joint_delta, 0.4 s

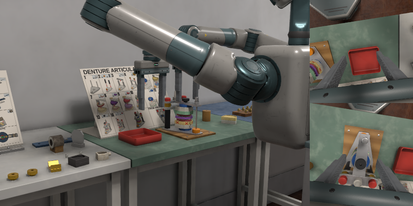R joints 104 16 -87 101 -76 94 -94, 539 11 970, 0 0 -100, -1 100 0, 82. L joints 129 45 -119 122 113 -77 68, 493 229 968, 0 0 -100, -1 100 0, 82. Torso joints 584. Base. Camera -615 1078 1220, 78 -61 -17, -61 -79 1

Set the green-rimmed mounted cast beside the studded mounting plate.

R463504466523457462506500 L499500500501499501501500 T501 B500500500
